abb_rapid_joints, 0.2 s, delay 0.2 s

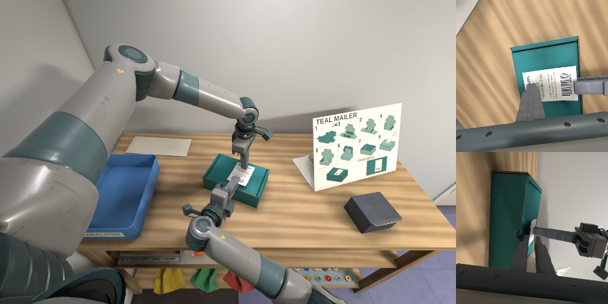R joints 29 -10 -81 88 -46 -89 169, 571 205 100, 96 -1 -27, 27 0 96, 14. L joints 95 29 -122 86 97 -58 143, 668 205 90, 3 -5 -100, -100 2 -3, 0. Torso joints 763. Base. Head 24 44. Camera 130 49 713, 66 28 -70, 40 -92 1
T_ROB_R: MoveAbsJ [29.1,-9.7,-80.6,87.9,-46.1,-89.2,168.9], vmax, fine, tool0;
T_ROB_R: g_MoveTo 14.2;
T_ROB_L: MoveAbsJ [94.8,29.2,-122.3,86.2,96.8,-57.6,143.1], vmax, fine, tool0;
T_ROB_L: g_MoveTo 0.0;
Set_torso [763.3];
Set_base [0.0,0.0,0.0];
Set_head [23.6,44.2];

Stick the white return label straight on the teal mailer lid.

T_ROB_R: MoveAbsJ [28.0,-9.6,-84.4,92.9,-45.6,-95.6,167.9], vmax, fine, tool0;
T_ROB_L: MoveAbsJ [94.7,29.3,-122.2,86.1,96.9,-57.5,142.8], vmax, fine, tool0;
Set_torso [761.7];
Set_head [23.7,44.1];
